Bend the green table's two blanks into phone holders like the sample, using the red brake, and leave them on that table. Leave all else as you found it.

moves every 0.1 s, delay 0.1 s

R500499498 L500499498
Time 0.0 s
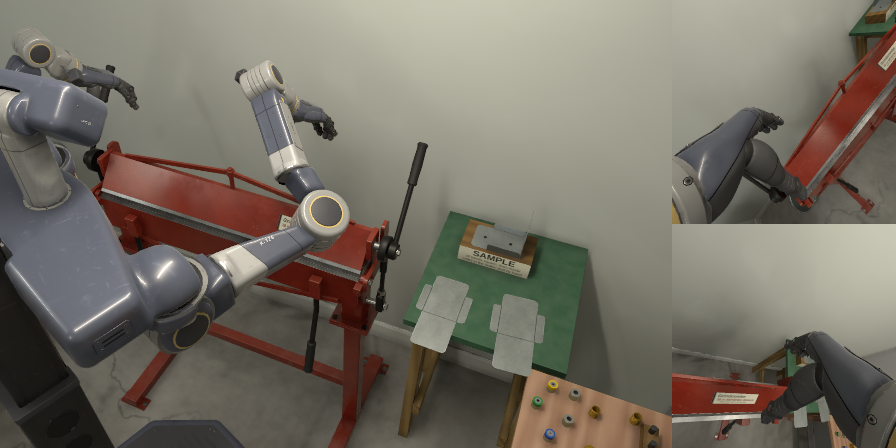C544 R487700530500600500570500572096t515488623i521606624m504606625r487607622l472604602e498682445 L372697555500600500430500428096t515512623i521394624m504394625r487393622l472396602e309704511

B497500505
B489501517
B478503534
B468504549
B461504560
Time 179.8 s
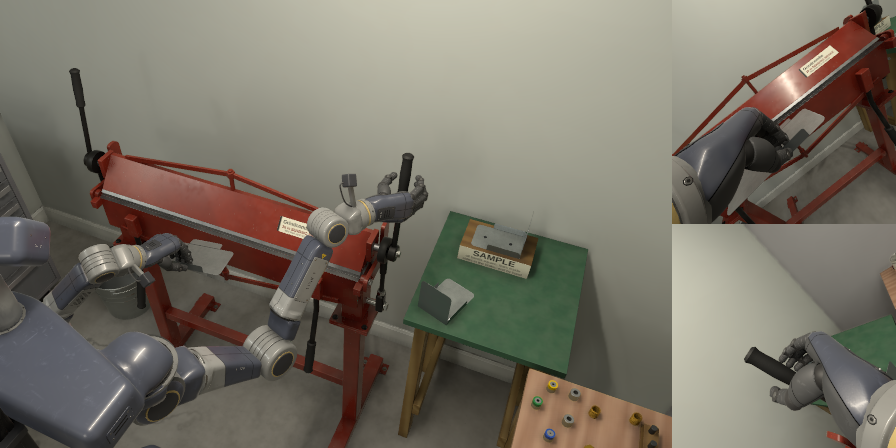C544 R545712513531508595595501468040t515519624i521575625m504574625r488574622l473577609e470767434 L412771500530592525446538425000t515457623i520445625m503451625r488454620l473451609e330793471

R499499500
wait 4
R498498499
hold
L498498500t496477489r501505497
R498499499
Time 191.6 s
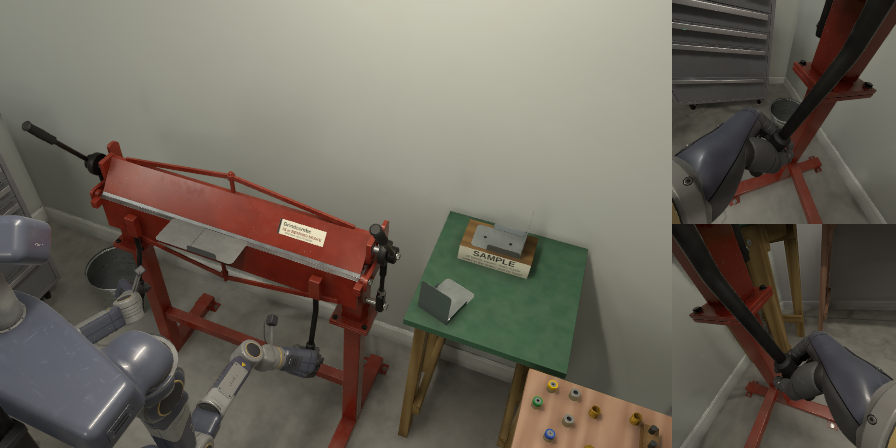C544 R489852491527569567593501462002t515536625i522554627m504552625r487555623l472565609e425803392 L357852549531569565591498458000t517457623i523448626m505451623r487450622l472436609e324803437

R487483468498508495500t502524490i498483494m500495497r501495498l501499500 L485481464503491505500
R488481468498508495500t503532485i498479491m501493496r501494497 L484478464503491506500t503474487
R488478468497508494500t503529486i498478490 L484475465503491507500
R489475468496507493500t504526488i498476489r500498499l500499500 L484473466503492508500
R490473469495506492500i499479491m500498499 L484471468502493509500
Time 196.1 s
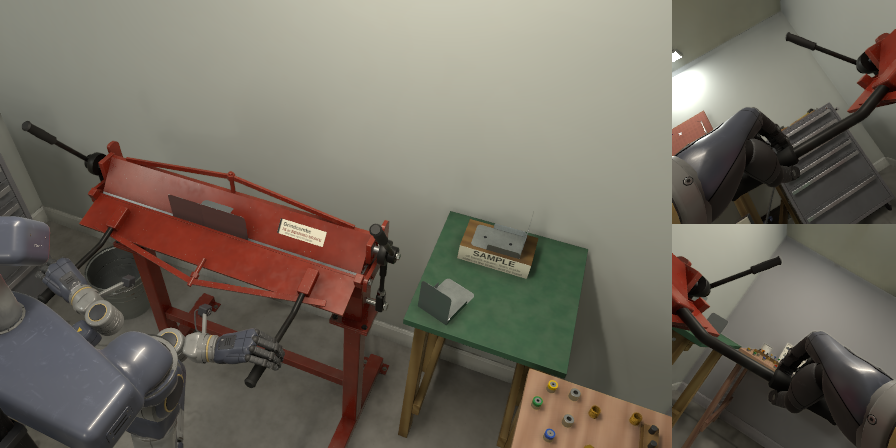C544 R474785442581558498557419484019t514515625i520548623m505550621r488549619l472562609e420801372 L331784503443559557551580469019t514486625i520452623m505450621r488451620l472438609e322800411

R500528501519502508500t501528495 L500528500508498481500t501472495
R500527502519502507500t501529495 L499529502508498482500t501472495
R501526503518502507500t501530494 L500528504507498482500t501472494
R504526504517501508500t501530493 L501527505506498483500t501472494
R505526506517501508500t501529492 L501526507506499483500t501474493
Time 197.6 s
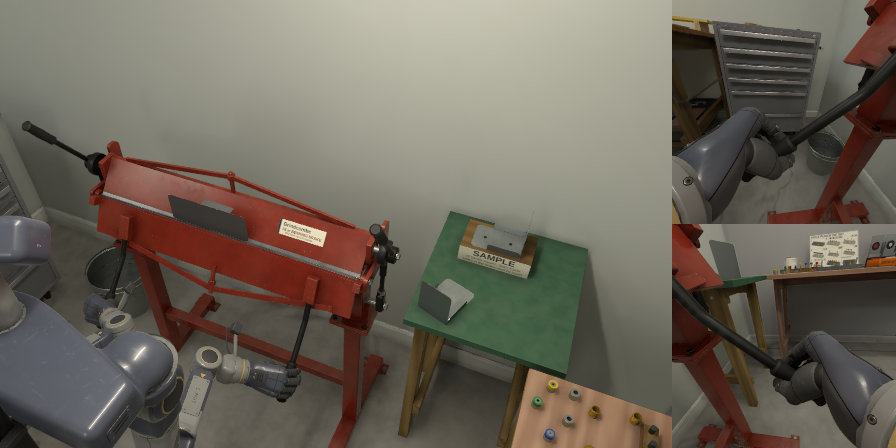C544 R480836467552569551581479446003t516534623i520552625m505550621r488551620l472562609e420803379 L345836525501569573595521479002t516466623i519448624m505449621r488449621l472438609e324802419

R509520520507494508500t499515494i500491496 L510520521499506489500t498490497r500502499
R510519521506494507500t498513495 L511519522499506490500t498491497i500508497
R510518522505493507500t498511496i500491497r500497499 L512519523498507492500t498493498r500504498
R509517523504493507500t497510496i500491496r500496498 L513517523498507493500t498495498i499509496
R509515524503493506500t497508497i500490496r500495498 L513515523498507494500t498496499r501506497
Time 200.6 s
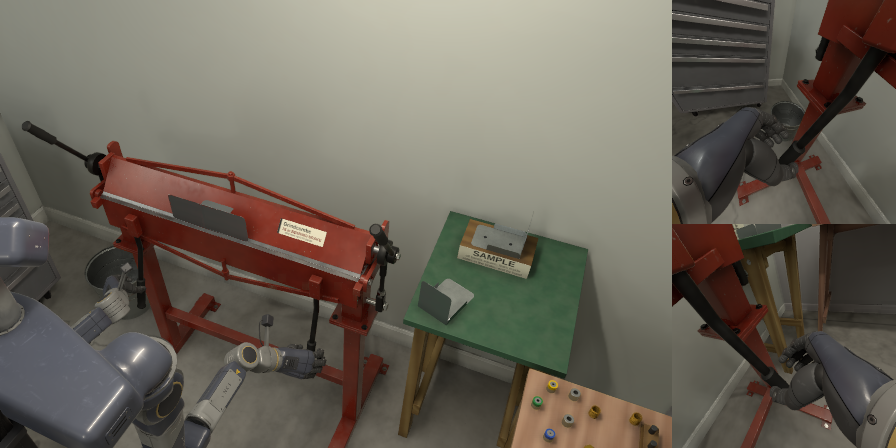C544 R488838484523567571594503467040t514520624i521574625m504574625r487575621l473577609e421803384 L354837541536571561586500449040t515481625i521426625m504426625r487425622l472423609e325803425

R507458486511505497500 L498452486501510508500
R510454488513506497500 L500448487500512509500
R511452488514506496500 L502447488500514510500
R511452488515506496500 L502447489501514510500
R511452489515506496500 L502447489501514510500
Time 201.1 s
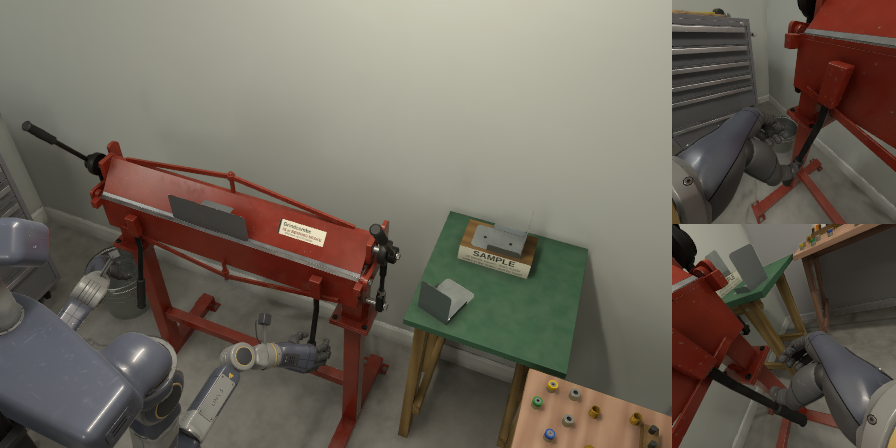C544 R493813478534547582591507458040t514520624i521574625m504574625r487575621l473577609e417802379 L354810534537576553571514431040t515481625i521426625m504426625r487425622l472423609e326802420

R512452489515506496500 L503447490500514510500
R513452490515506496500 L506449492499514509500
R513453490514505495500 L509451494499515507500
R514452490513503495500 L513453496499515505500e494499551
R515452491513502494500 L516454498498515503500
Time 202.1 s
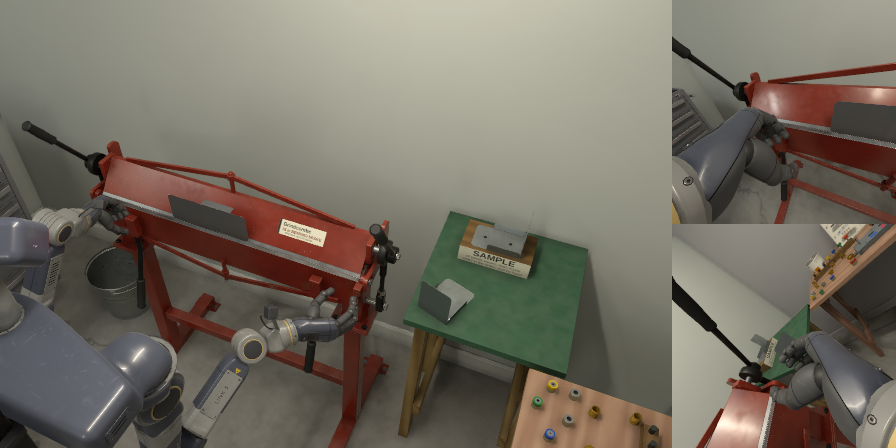C544 R511759469545496589589510456040t514520624i521574625m504574625r487575621l473577609e421803387 L372760532548584524519516403040t515481625i521426625m504426625r487425622l472423609e323792473

R521454493510496490500 L533464511494517496500
R521453493509495489500 L534464511494517495500
R522454494509495490500 L535466512495517494500
R521457497508495491500 L534473513495517495500
R519462502507496492500 L532483514496516496500
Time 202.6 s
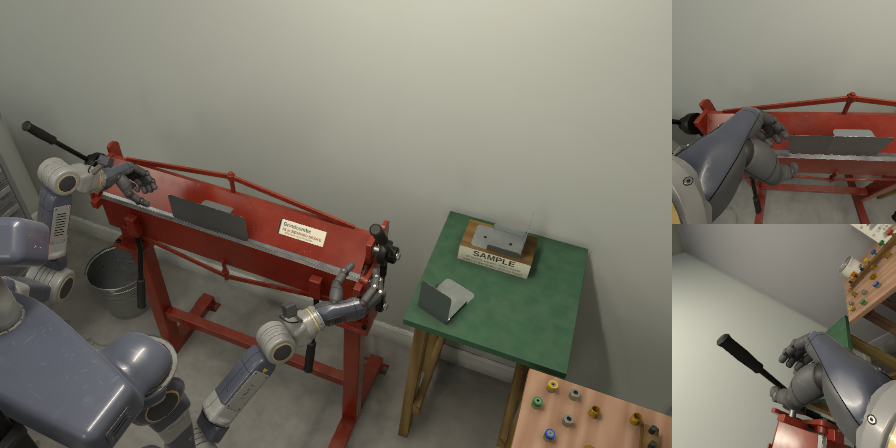C544 R522734466534473590594499465040t514520624i521574625m504574625r487575621l473577609e433802399 L391742538558581497488505401040t515481625i521426625m504426625r487425622l472423609e332773493

R516469509505497494500 L530499515497516498500
R513477516503498496500e526491516 L526514516498516499500
R509485518 L521523515499513499500
R505491515 L514526513500510500500
R501496508 L507518507
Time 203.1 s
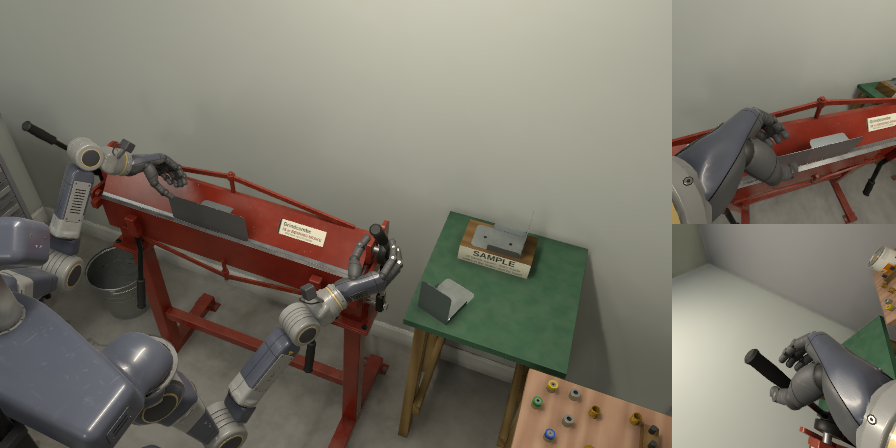C544 R529722474529466590594495468040t514520624i521574625m504574625r487575621l473577609e444798407 L404749545556580478462501408040t515481625i521426625m504426625r487425622l472423609e336770494

R500499502
L499500499500500500500
hold
hold
hold
R499499499
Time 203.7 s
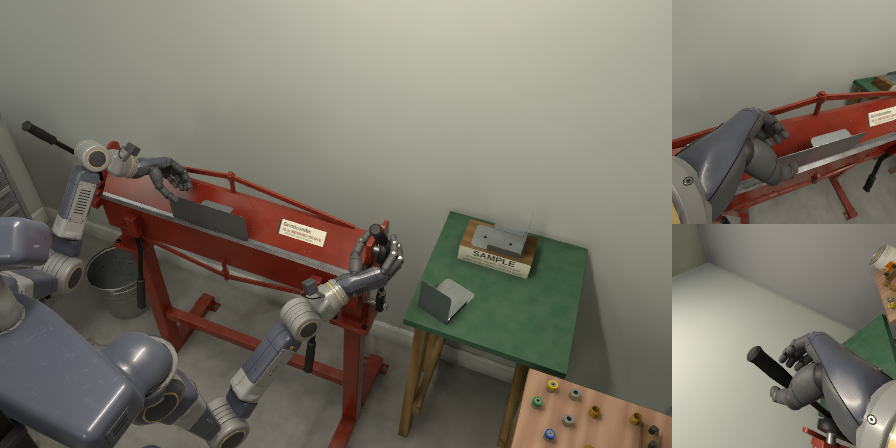C544 R529722475529467590594495467040t514520624i521574625m504574625r487575621l473577609e445798408 L405751546556580477460501408040t515481625i521426625m504426625r487425622l472423609e336771494

hold
R498499498 L499500498
hold
L499499499
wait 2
R499499498 L499499498
R498499496 L498499496 B503500500
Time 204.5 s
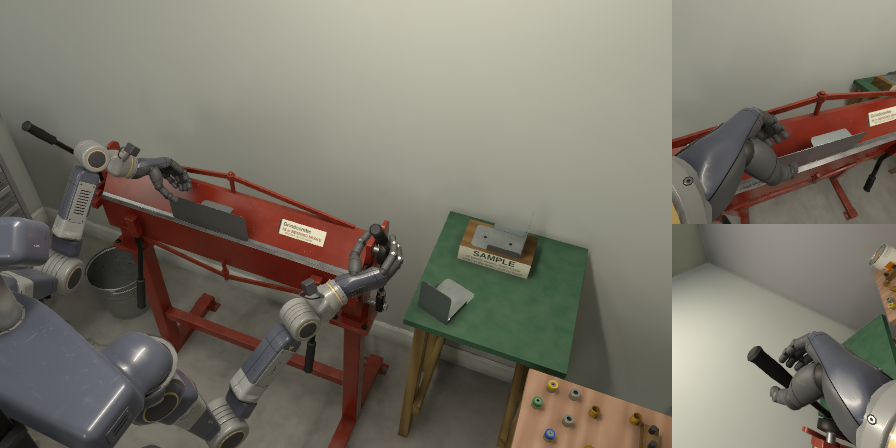C544 R528722474529467590594495467040t514520624i521574625m504574625r487575621l473577609e444798408 L405751545556580477460501408040t515481625i521426625m504426625r487425622l472423609e336771494

R497499493 L497500494 B506499500
R496500492 L496500492 B509499501
R496501490 L496500490 B511499501
R494499487 L495500488e494504498 B513499501
R494499486500501500500 L494500488 B514499501
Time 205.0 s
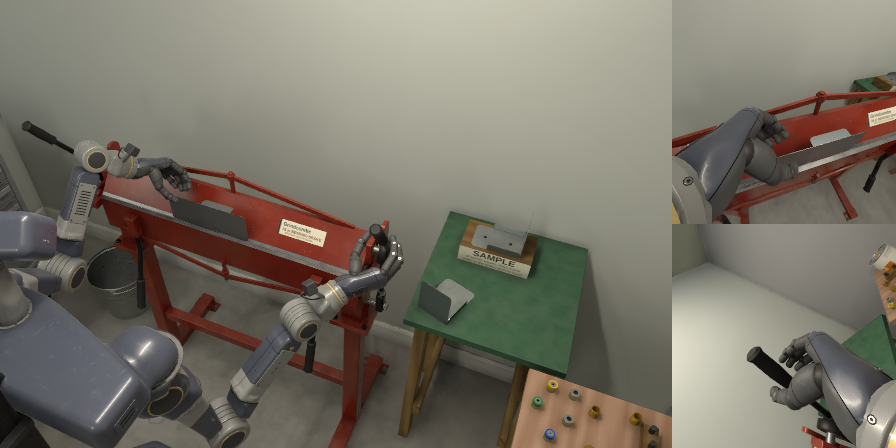C544 R529722474529467590594495468040t514520624i521574625m504574625r487575621l473577609e445799409 L405751545556580477461501408040t515481625i521426625m504426625r487425622l472423609e336773497

R494499486 L494499488 B514499501
R494499487 L495499488500501500500 B513500501
R495499488 L496499489 B511500501
R495498490 L496499491 B509499501
R497499493 L497499493 B506499501
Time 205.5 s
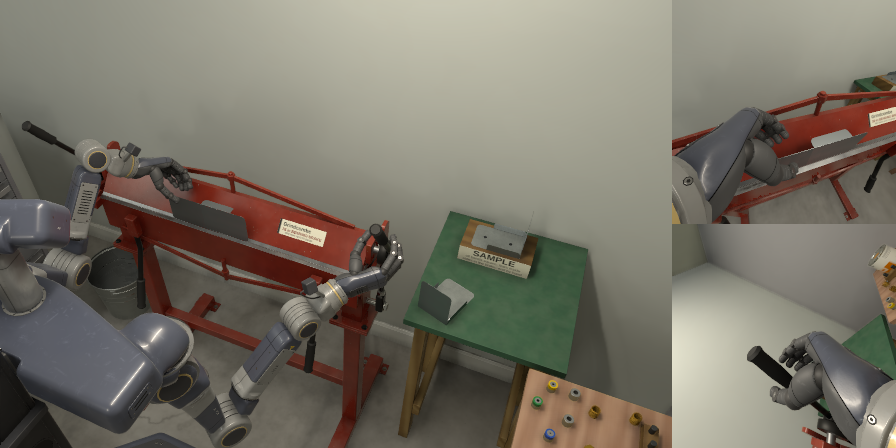C544 R529722475529467590594495467040t514520624i521574625m504574625r487575621l473577609e445801412 L405751546556580477461501408040t515481625i521426625m504426625r487425622l472423609e338776501

R499500496 B503500501
hold
hold
hold
hold
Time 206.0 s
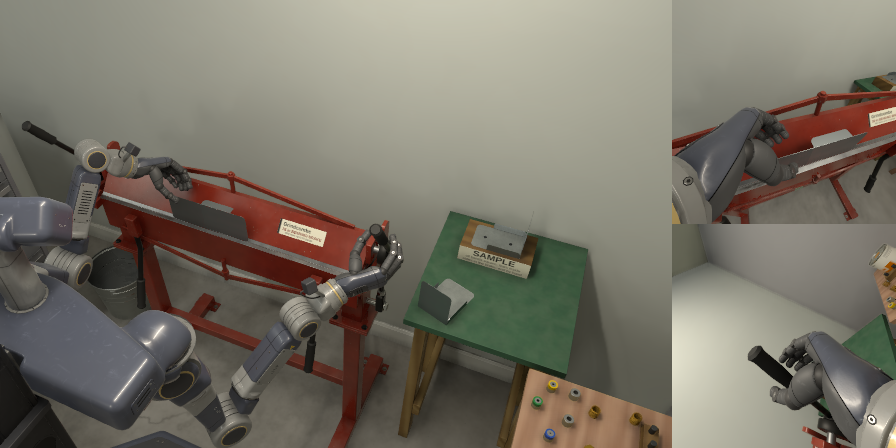C544 R529722475529467590594495467040t514520624i521574625m504574625r487575621l473577609e445801413 L405751546556580477461501408040t515481625i521426625m504426625r487425622l472423609e338776501

R500499500 L501502499t500494500i500504500m500505500r500505500l500504500
R500498501 L502504498
R501497504 L505507496t500495500i500504500m500505500r500505500l500505500
R503497506 L508511495t500495500i500504500m500505500r500505500l500505500
R504496508 L509513494t500495500i500504500m500505500r500505500l500505500
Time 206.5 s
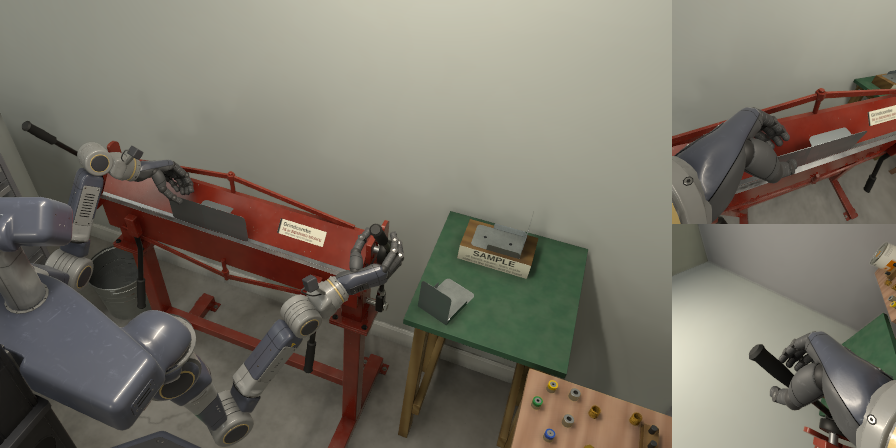C544 R530721477529467590594495467040t514520624i521574625m504574625r487575621l473577609e447800414 L407754545556580477461501408027t515474625i521431625m504432625r487432622l472429609e338778499

R504494510 L509513494t500495500i500504500m500505500r500505500l500505500
R504494511 L509513495t500495500i500504500m500505500r500505500l500506500
R504494511 L508512495499500500500t500495500i500504500m500505500r500505500l500506500
R504495512 L506509496t500495500i500504500m500505500r500505500l500506500
R504494511 L503505497t500495500i500504500m500505500r500505500l500506500
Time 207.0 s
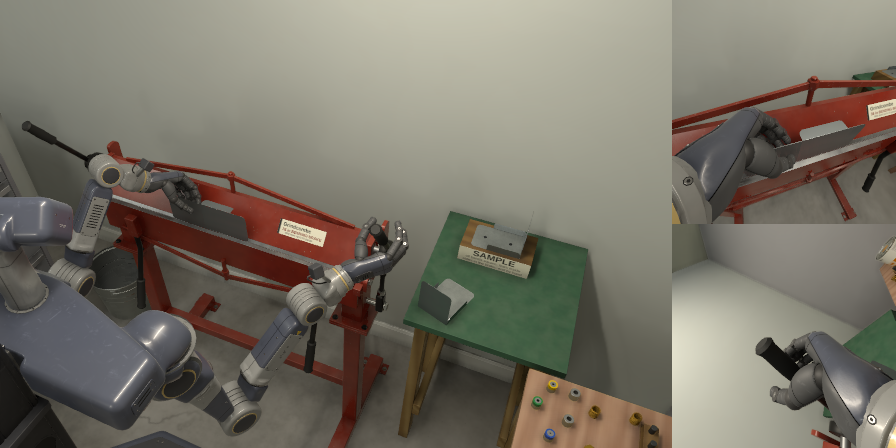C544 R532719483529467590594495467040t514520624i521574625m504574625r487575621l473577609e451798420 L412761542555580476461500408012t515466625i521437625m504441625r487440622l472438609e339782495

R503495509 L501502498t500495500i500504500m500505500r500505500l500506500
R502496507 Lt500495500i500504500m500505500r500506500l500506500
R501497504 Lt500495500i500504500m500505500r500506500l500505500
R501497503 Lt500495500i500505500m500501500
R502496504499500501500 Li500505500r500500499
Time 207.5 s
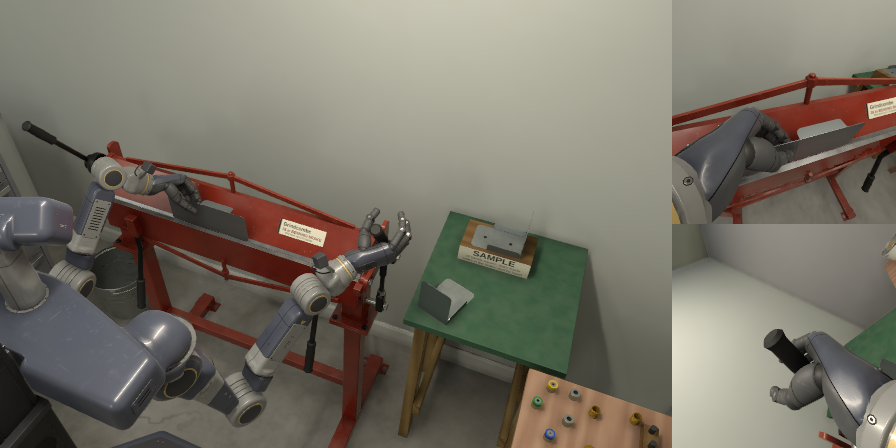C544 R534717488529467590594495467040t514520624i521574625m504574625r487575621l473577609e453796423 L412762542556580476461500408000t515460625i521444625m504446626r487447623l472447610e340782495

R503493508498500501500 Lt500499499i500505500
R506489517496500502500 Lt500493498i500502499m500503499r501503499l501502499
R510486525495500503500 Lt502481492i500508496m500507497r501503499
R511484532494499504500t501500500 Lt504471486i499514493m501509495r501505498
R516483542491498504500e529471527 L500500501500500500500t504468483i499515493m501510495r501505498
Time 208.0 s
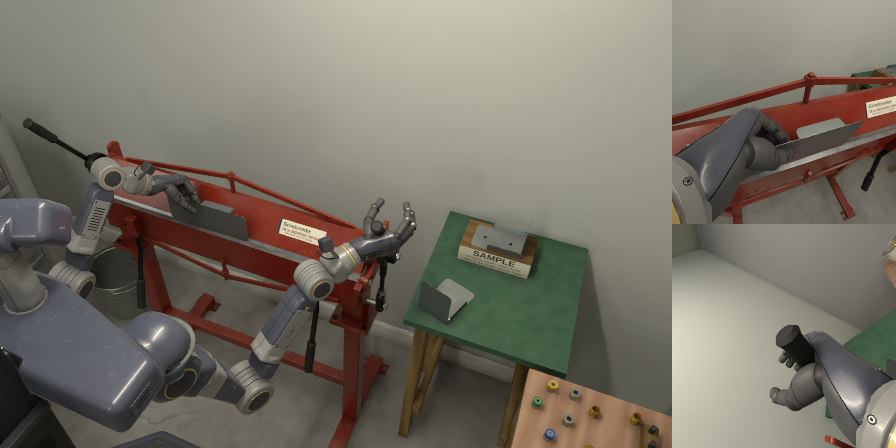C544 R538713494532473591594498466042t514517624i521574625m504574625r487575621l473577609e458791431 L412761541555580476460500408000t515457624i521446625m504447625r488447622l473448609e340783495

R518486548490497505500t501502500e529468526 Lt504470484i499516493
R518491549489497506500t501503500e525467526 Li499517492r500503499
R519497551489497506500e521468525 L500501500
R519502552490497505500t502504500 L499501498
R520507553491497506500t502505500 L497501494
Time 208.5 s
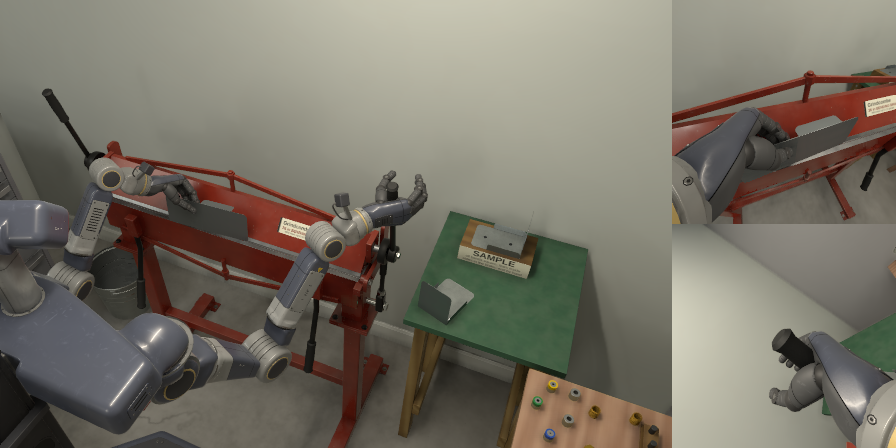C544 R545708512534490593594499466042t515517624i521574625m504574625r487575621l472577609e468777443 L411761540556580476460501408000t516456624i522446625m504447625r488449621l473448609e339783495

R521511555493497506500 L496501491
R521516556495497505500 L496500489
R520522555497497505500 L496500488
R519528554498498505500t500503500 L496499487501501500500
R518533552498499504500 L496498487502501499500
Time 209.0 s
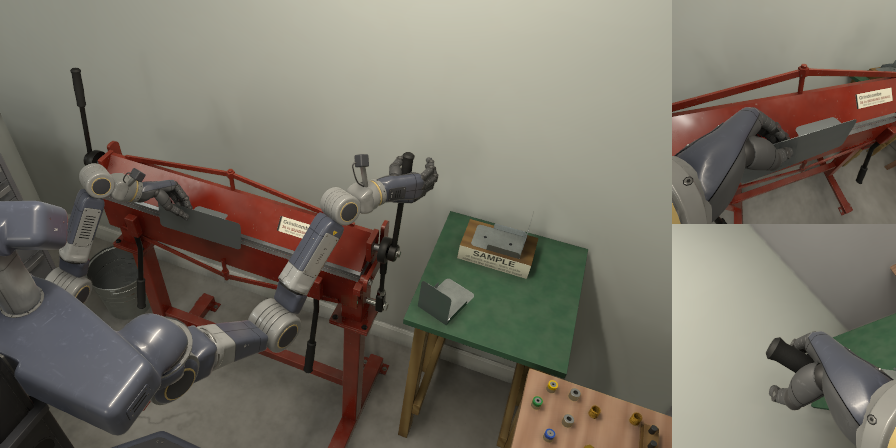C544 R554712530533510594594502466039t516521624i521574625m504574625r487575621l472577609e473762452 L408760532556580477460502408000t516456624i522446625m504448625r488449621l473448609e338786492

R516538549496499505500 L496493486506501496500
R514541546496500505500t499501500 L495490484509501493500
R511533538495501504500t499501500 L494486482512502491500
R508532531494501505500t499500500 L493484481513502490500
R505528525497501504500 L495483482514502490500
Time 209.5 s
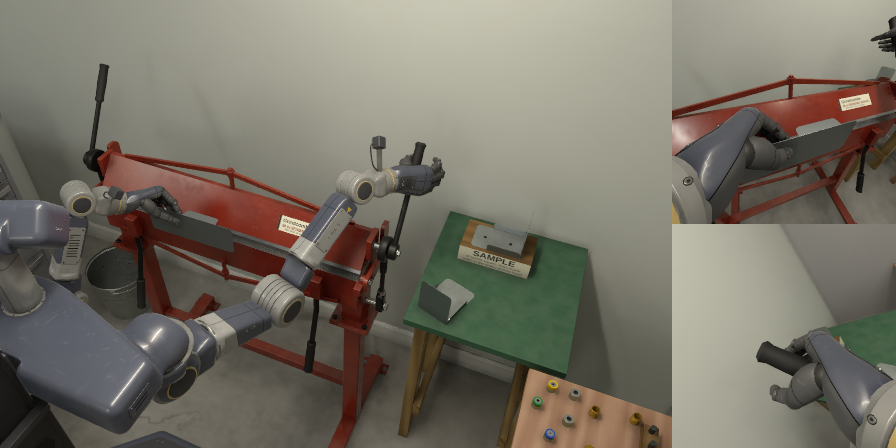C544 R560724544530530590594504467038t515521624i521574625m504574625r487575621l472577609e475749457 L404753522566575491460524412000t516456624i522446625m504448625r488449621l473448609e336792483

R502523519500501503500 L496482483514502490500
R499518510504502501500t499499500 L496481485514502490500
R495512500506502499500 L497480486514503490500
R489506485508502498500e495537489 L497478487515503490500
R484497469511502497500t500499500 L497478488514502490500t503471485i498518491
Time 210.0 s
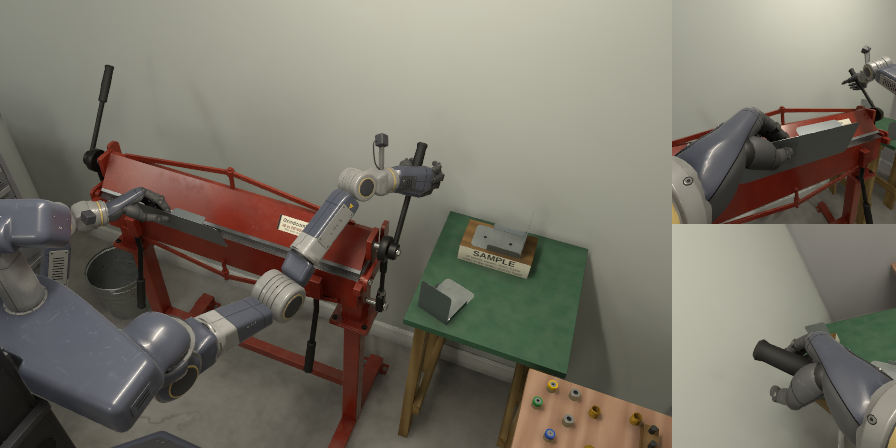C544 R558727543529532590594506467039t514520624i521574625m504574625r487575621l473577609e474753456 L403741513578562508464555425000t516456624i522446625m504448625r488449621l473448609e333798472

R481486456512502496500 L497481489511501492500
R480481450511500496500 L497485490508501494500
R478485454509497496500 L498491494504501496500
R476491461507495496500
R473497471506490496500 L500500500
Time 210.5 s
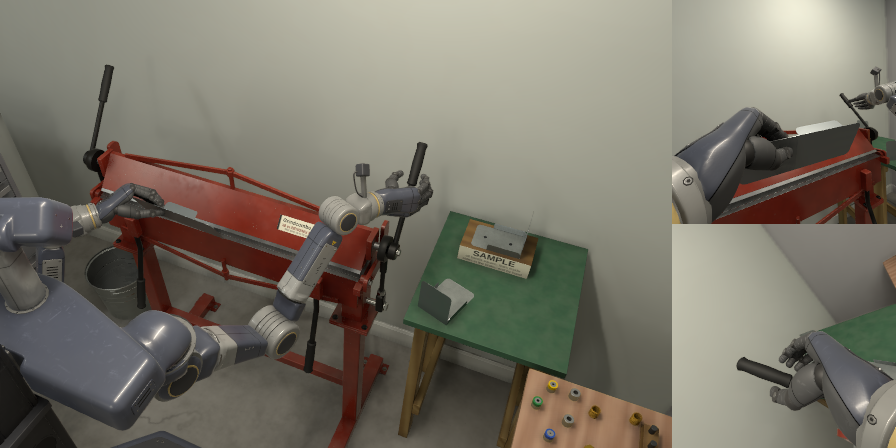C544 R547720521528514595596505471040t514519624i521574625m504574625r487575621l473577609e470773447 L402735510584553513468567433000t516456624i521446625m504448625r488449621l473448609e333799468

R469502478505486496500e495526474
R467506481504484495500
R465508483504483495500
R464508485503482495500
R464508486503481495500
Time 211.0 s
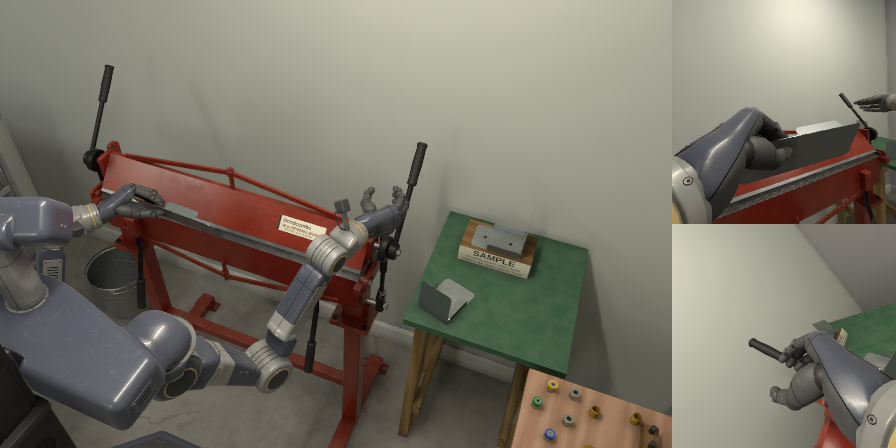C544 R529723511501506600600498499040t514519624i521574625m504574625r487575621l473577609e466785433 L402735510584553513468567433000t516456624i521446625m504448625r488449621l473448609e333799468

R465508486504481495500
R465508486504482495500
R464508486503482495500
R464508487503481495500
R464507487504481496500
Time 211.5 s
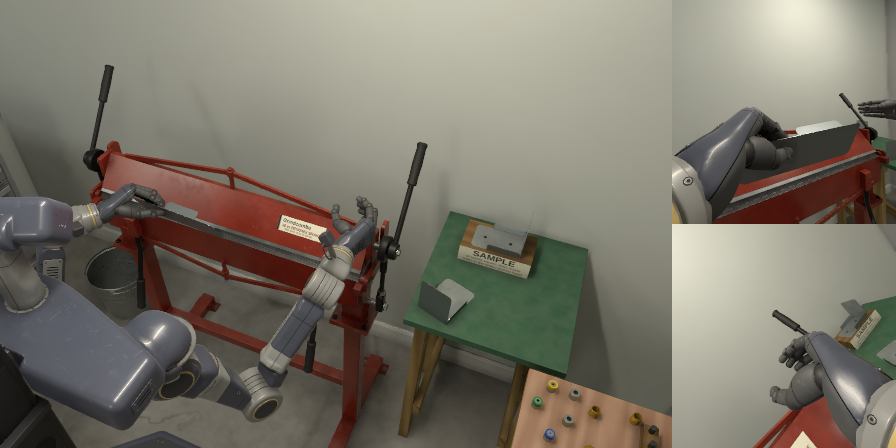C544 R509727504467501595594488533040t514519624i521574625m504574625r487575621l473577609e461793422 L402735510584553513468567433000t516456624i521446625m504448625r488449621l473448609e333799468

R463507488504482496500
R462507489504482495500
R461507490505482495500
R460507491505482496500 Lt502472486i499519491m500509495r500501500
R458507492505483496500
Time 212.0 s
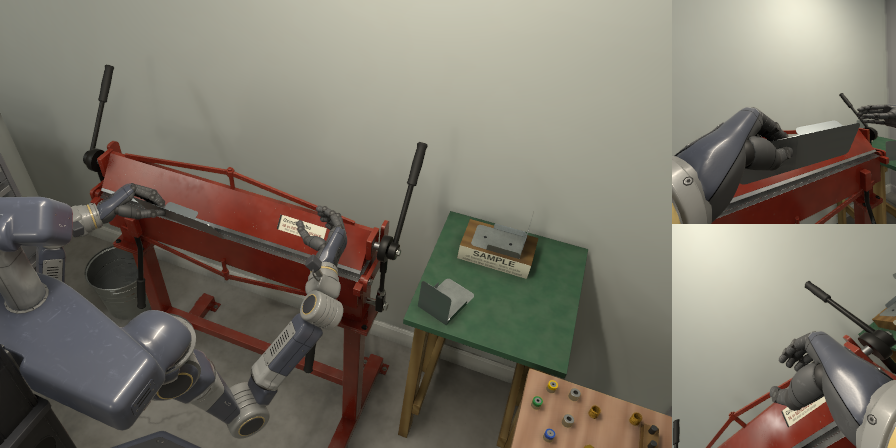C544 R487731498438498579577477560040t514519624i521574625m504574625r487575621l473577609e453798416 L402735510584553513468567433000t516456624i520446625m504448625r487449621l473448609e333799468

R457507493505483495500
R456507494506482495500
R454507495506482496500
R453507496506483496500
R454506496506484496500
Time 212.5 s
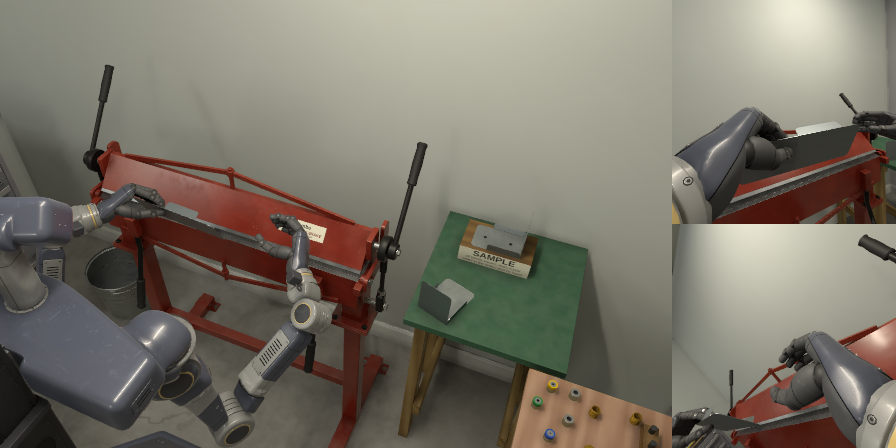C544 R462735495416497554552464578040t514519624i521574625m504574625r487575621l473577609e445801412 L402735510584553513468567433000t515456624i520446625m503448625r487449622l473448609e333799468

R458506497506485497500
R468504497504489498500
R480502498503493499500
R491501499
R498500499500499499500
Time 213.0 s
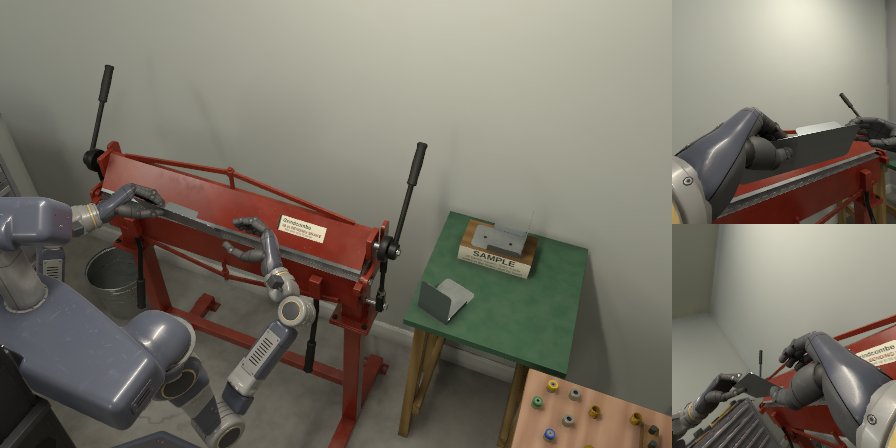C544 R446738493408496539536457583040t514519624i521574625m504574625r487575621l473577609e441802411 L402735510584553513468567433000t515456624i520446625m503448625r487449622l473448609e333799468

hold
R500499499500500500500
R499500499t501504500i500496500m500496500r500496500l500494501
R494499499500501500500t501505500i500495500m500495500
R489498498500503499500i500495500m500495500r500496500l500494500 Li500520490
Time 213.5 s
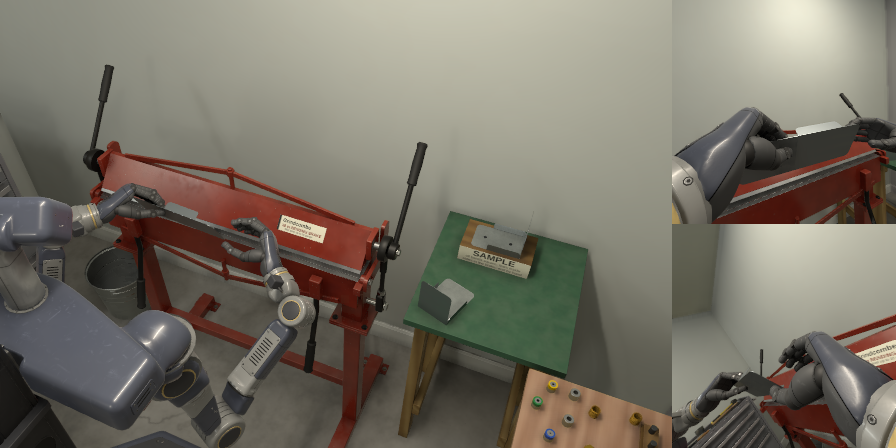C544 R446738493408497539536457583034t515522624i521571625m504571625r487572621l472573609e441802411 L402735510584553513468567433000t515456624i520446625m503448625r487449622l473448609e333799468

R483497499500505498500t500504500i500495500m500495500r500496500l500496500
R478497501500505498500t500504500i500495500m500495500r500496500l500495500
R477497504t500504500i500495500m500495500r500496500l500495500
R478498507500501500500t500504500i500495500m500495500r500496500l500495500
R479499509t500504500i500495500m500495500r500496500l500495500
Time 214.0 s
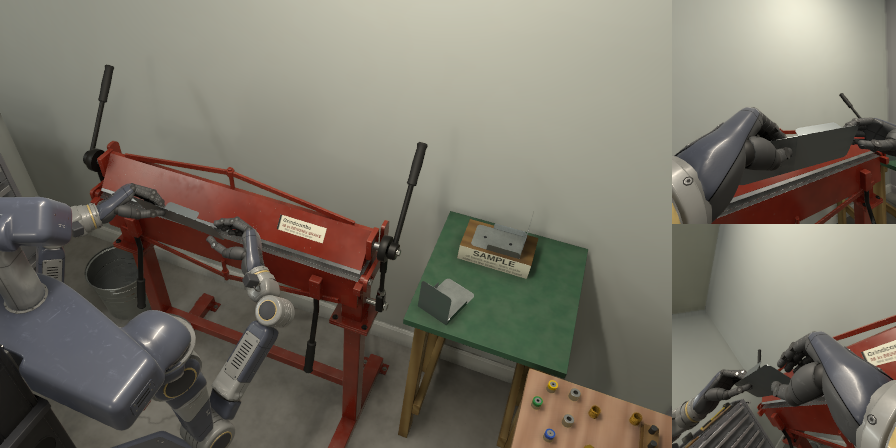C544 R435736495410499544540456580020t515528624i521563625m504563625r487565621l472565609e436803407 L402735510584553513468567433000t515456624i518446625m503448625r487449622l473448609e333799468

R480499509t500504500i500495500m500495500r500496500l500495500
R481499509t500504500i500495500m500495500r500496500l500495500
R483499507t500504500i500495500m500495500r500496500l500494500
R487500505t500504500i500494500m500495500r500496500l500494500
R492500503t499505500i500494500m500494500r500496500l500495500
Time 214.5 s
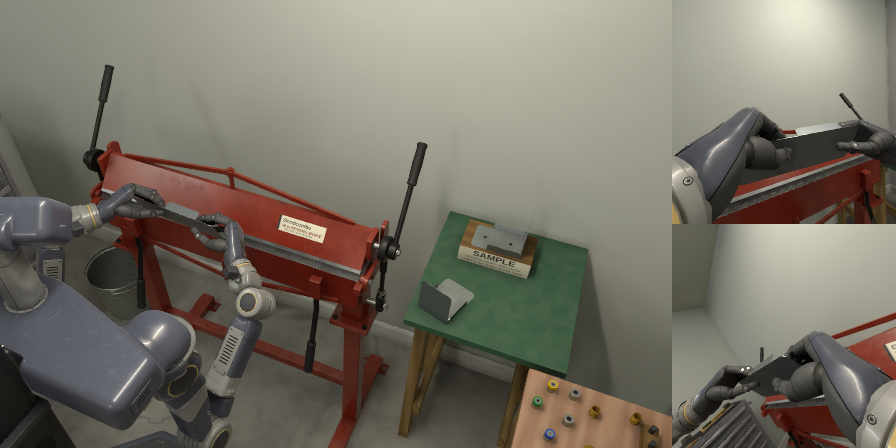C544 R426736500410499544540456580006t516534624i521555626m504555626r487559621l472556609e434803406 L402735510584553513468567433000t515456624i518446625m503448625r487449622l473448609e333799468

R496500501t499505500m500495500r500496500
Rt500505500r500495500
Rt500505500i500498499r500495500
Rt501506498i500495498m500497498r500492500l501495500
Rt502517492i499488495m501494496
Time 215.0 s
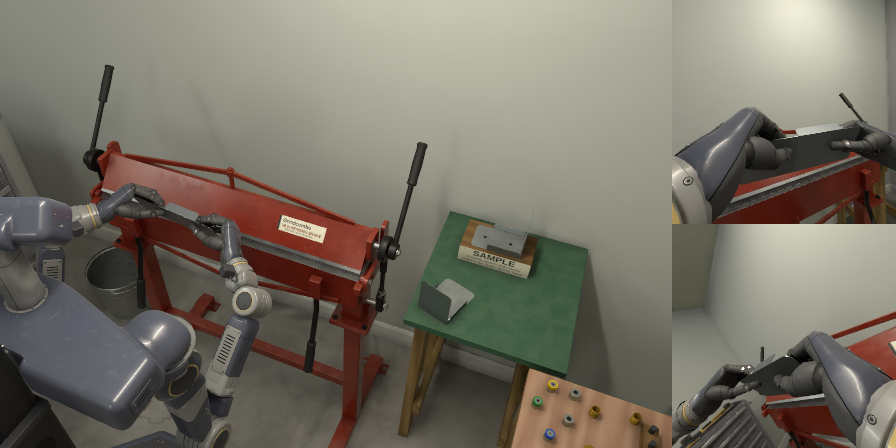C544 R425736500410499545541456580000t515539625i521552626m504551626r487551622l472552610e434803406 L402735510584553513468567433000t515456624i518446625m503448625r487449622l473448609e333799468

R499499499501500500500t504528486i498483492m501491495
R500498499502500499500t504530484i498482491m501491495r502495498 L499498499502499499500
R500497499504500498500t503529485i497482492r502494497 L499497499505499498500
R499494499507500497500m500492496 L498495498508499496500t502472486i501521490l499501500
R499492499510499495500 L497493497510499495500
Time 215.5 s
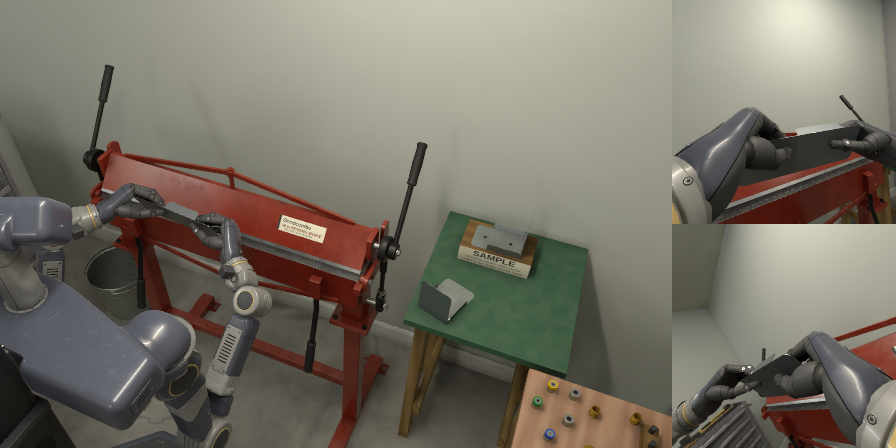C544 R425735501410498545539450577000t516540624i522550626m505550625r487549622l473549609e435803407 L402734510585550517470572437000t515456624i519446625m503448625r487449622l473449609e333800464

R498492499512498494500 L497492496512498494500
R498491499513498495500 L497492496513499494500i498520490l500501500
R498491499513499495500 L498492496513499494500
R498491500513499494500 L498492497513499493500l501501500
R498491500513499494500 L498493497513499493500
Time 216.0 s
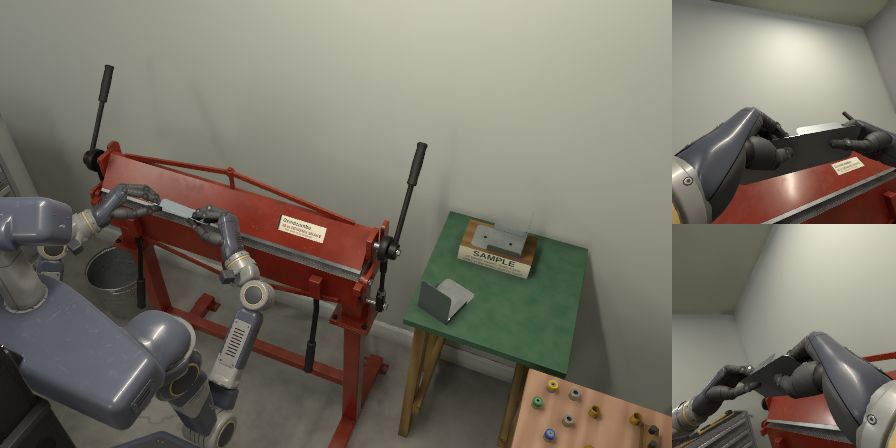C544 R424730500409498542531429564000t516540624i522550625m504550625r487549622l473549609e438802411 L401729509589535529480587455000t516456624i522446625m503448625r487449622l472449609e332803452

R498491500513499494500 L498493497513499494500t500472486l502502499
R498491500512498494500 L498493497513499494500
R498491500512498494500 L498493497514499494500
R498491501513499495500 L498493498514499494500r501504498l501501500
R498491501513499495500e511496512 L498493498513498494500
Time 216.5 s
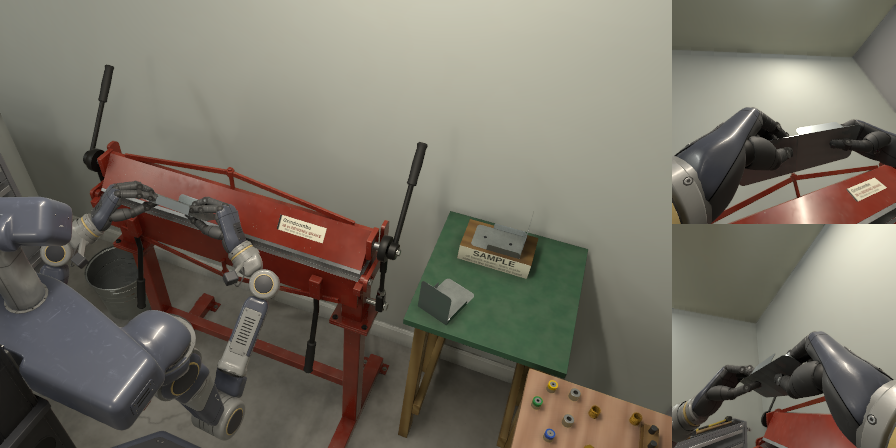C544 R423726501408498539521413545000t516540624i522550625m504550625r487549622l473549609e442800418 L400725509591517538491597478000t516456624i522446625m503448625r488450621l473450609e331803443

R498491500512499494500e511495513 L498493498512498494500
R499492500511499494500 L499494498512499494500
R499494500508499496500 L499495499509500496500
R499496500505499498500 L499496499506500497500
R499498499m501494497
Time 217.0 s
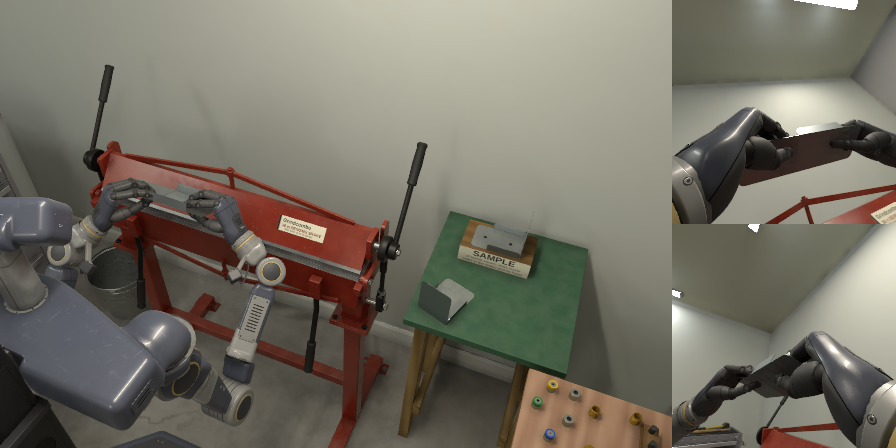C544 R423722501407499536512405529000t516540624i522550626m504550625r488548622l473549609e446798424 L399722509591502542500600496000t516457624i522446625m503449625r488450621l473450609e331804441

R499499499501500500500
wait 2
R499500499
Lt499472486m501507496r500502499l502501499
R499500499i497482491r501494497
R499501500
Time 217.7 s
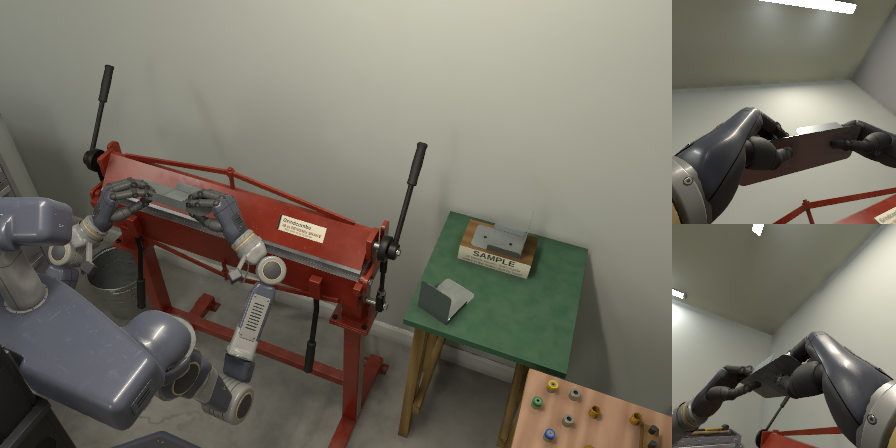C544 R423722501407499536512405528000t516540624i522550626m505550625r487548622l473549609e445798424 L399722509591501542500600496000t516457624i522446625m504449625r488450621l474450609e331804441

hold
hold
Li497521489m501507497l500500499
R499499499
L499499499501500499500t499485494i498511495m501503498r500501500l500501500
R499499499502500499500 L499499499502500499500t501500500i501500500m500500499r500500501l501501500
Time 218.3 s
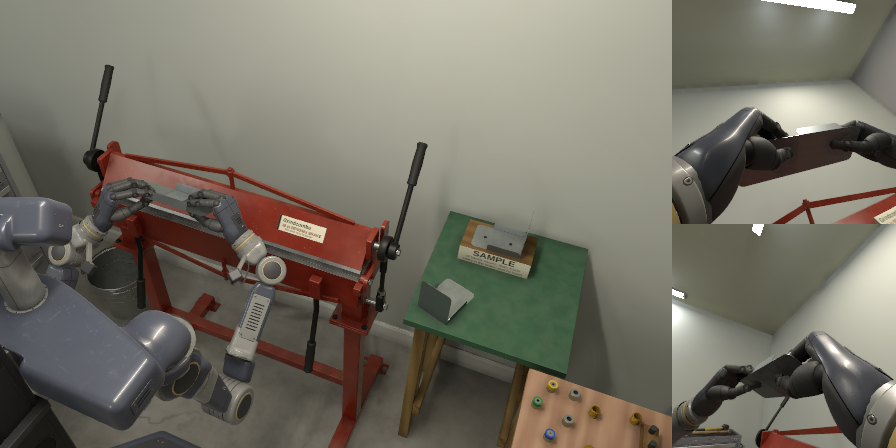C544 R423722502407499536512405528000t516540624i520550625m505550625r487548622l473549609e445798424 L399722509591501542500600496000t516457624i521446625m504449625r488451621l474450608e331804441

R499498499505500498500 L500498499504500498500t500501500i501499500m499498500r500498500l500499501
R498496499508500498500 L500497499506500497500t500502500i501498500m499497500r500497500l500497500
R498495499511500497500 L499497499508501496500t500502499i501497500m500496500r500495500l500495500
R499495499512499497500 L498497499509501495500t500507499i500492500m500492500r500490500l500490500
R499494499512499497500 L497497501509500495500t499514499i499488500m500488501r500486500l499484501
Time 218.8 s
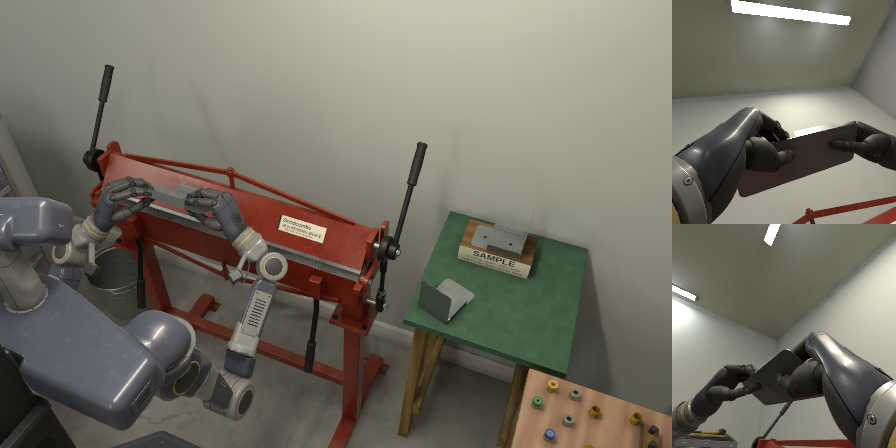C544 R422721502407497536508401514000t516541623i520551626m505549624r488545620l473549609e446797428 L399721509591493541505600507004t516463625i523442625m503445624r488446621l474446608e331804442

R499494499512499496500 L494497502509500495500t499514499i499492500m500490501l499488501
R499495499512499496500t501528486i499479490m500496498 L491497504508503496500t498510499r500493500l499492500
R499495499512499497500 L489496506506507497500
R499496499509499498500 L488497507503511499500t499501499l500498500
R499497499505500499500 L488498508498514502500t499499500
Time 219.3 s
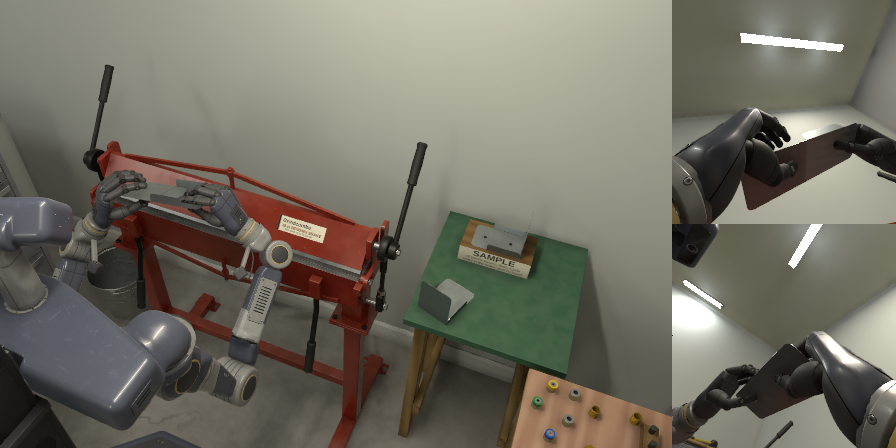C544 R422719502406495534502400492000t517541623i522552626m505549625r488545620l473549609e448793434 L395719511593481532514597520031t515480624i522433625m503433625r488433621l473431609e331803449

L490498507496516505500t499497500l500499500
L493498505495517505500t500496500i499500500
L496498505495517505500t500495500e493494528
L499498504495516505500t500495500e492493527
L500499503495516504500
